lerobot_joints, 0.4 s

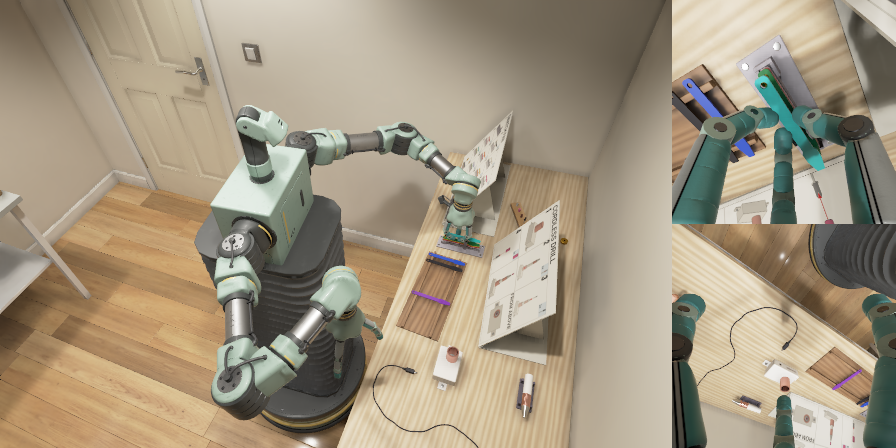R joints 100 67 -82 133 -119 124 114, 343 -302 1067, 0 0 -100, 0 100 0, 142, tips 0 -82 147, 71 41 147, -71 41 147. L joints 74 43 -85 81 -131 98 92, 556 302 858, 0 0 -100, 9 100 0, 14, tips 0 17 147, 12 -7 146, -11 -7 146. Torso joints 394. Base. Camera 560 -822 2101, -26 63 -73, 95 30 -8
{"right_j1.pos": 99.6, "right_j2.pos": 67.3, "right_j3.pos": -81.9, "right_j4.pos": 133.0, "right_j5.pos": -118.9, "right_j6.pos": 123.8, "right_j7.pos": 114.1, "right_grip.pos": 100, "right_thumb_x.pos": 0.0, "right_thumb_y.pos": -81.8, "right_thumb_z.pos": 146.7, "right_index_x.pos": 70.7, "right_index_y.pos": 40.8, "right_index_z.pos": 146.7, "right_middle_x.pos": -70.7, "right_middle_y.pos": 40.8, "right_middle_z.pos": 146.7, "left_j1.pos": 74.1, "left_j2.pos": 43.3, "left_j3.pos": -85.5, "left_j4.pos": 80.5, "left_j5.pos": -130.5, "left_j6.pos": 98.1, "left_j7.pos": 92.4, "left_grip.pos": 10, "left_thumb_x.pos": 0.0, "left_thumb_y.pos": 17.4, "left_thumb_z.pos": 146.9, "left_index_x.pos": 11.9, "left_index_y.pos": -7.2, "left_index_z.pos": 146.0, "left_middle_x.pos": -11.2, "left_middle_y.pos": -7.3, "left_middle_z.pos": 146.3, "t1.pos": 394.2, "forward.pos": 0.0, "left.pos": 0.0, "turn_left.pos": 0.0}

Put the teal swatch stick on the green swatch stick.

{"right_j1.pos": 99.6, "right_j2.pos": 67.3, "right_j3.pos": -81.9, "right_j4.pos": 133.0, "right_j5.pos": -118.9, "right_j6.pos": 123.9, "right_j7.pos": 114.1, "right_grip.pos": 100, "right_thumb_x.pos": 0.0, "right_thumb_y.pos": -81.8, "right_thumb_z.pos": 146.7, "right_index_x.pos": 70.7, "right_index_y.pos": 40.8, "right_index_z.pos": 146.7, "right_middle_x.pos": -70.7, "right_middle_y.pos": 40.8, "right_middle_z.pos": 146.8, "left_j1.pos": 73.2, "left_j2.pos": 42.9, "left_j3.pos": -85.3, "left_j4.pos": 79.9, "left_j5.pos": -130.7, "left_j6.pos": 97.3, "left_j7.pos": 92.9, "left_grip.pos": 0, "left_thumb_x.pos": 0.0, "left_thumb_y.pos": 13.9, "left_thumb_z.pos": 144.9, "left_index_x.pos": 11.1, "left_index_y.pos": -5.3, "left_index_z.pos": 145.2, "left_middle_x.pos": -10.9, "left_middle_y.pos": -4.7, "left_middle_z.pos": 145.7, "t1.pos": 394.2, "forward.pos": -0.1, "left.pos": 0.0, "turn_left.pos": 0.0}
